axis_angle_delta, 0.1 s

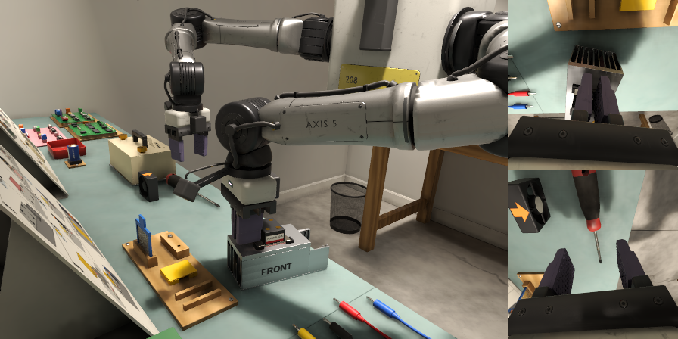R 440 -245 110, 0 1 -100, -99 -17 0, 56. L 522 102 82, 0 0 -100, -23 -97 0, 9. Camera 826 508 368, -58 -74 -34, -80 60 3

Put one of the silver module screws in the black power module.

right position: 0.0 0.0 0.0
left rotation: 1.00 0.05 -0.03 0.1; gripper: 2.3
